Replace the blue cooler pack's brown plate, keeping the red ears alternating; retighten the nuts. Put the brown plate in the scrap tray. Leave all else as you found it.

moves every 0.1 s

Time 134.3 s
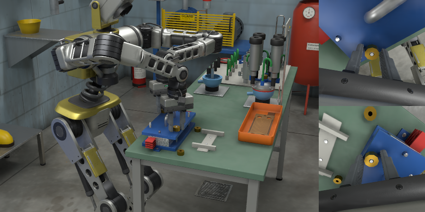C522 R515671613500600500413500451033e461586576 L503670658500600500413500451033e555611709

R500500501500441500500 L500500500500441500500
R500500500501441500500e498504497 L500500500500442500500
R500500499501442500500 L500500500500442500500
R501500500500442500500 L500500500500441500500e499502499
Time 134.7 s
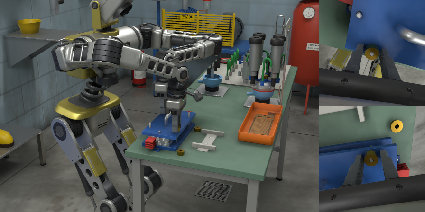C522 R515670614500600500484500401033e460589575 L503670658500600500484500401033e555614709

R500501501500441500500 L500500499500441500500
R500500500500441500500 L500500500500442500500
R500500500501442500500 L500500500500442500500
R500500500501442500500 L500500500500441500500
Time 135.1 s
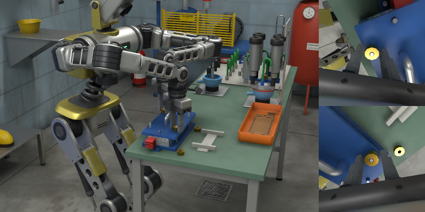C522 R515670614500600500567500426033e460592573 L503670658500600500567500426033e555616709

R500500500500441500500e500504499 L500500500500441500500
R500500500500441500500 L500500500500441500500
R500500501500441500500 L500500500500441500500e499504499
R500500500501442500500 L500500500500442500500
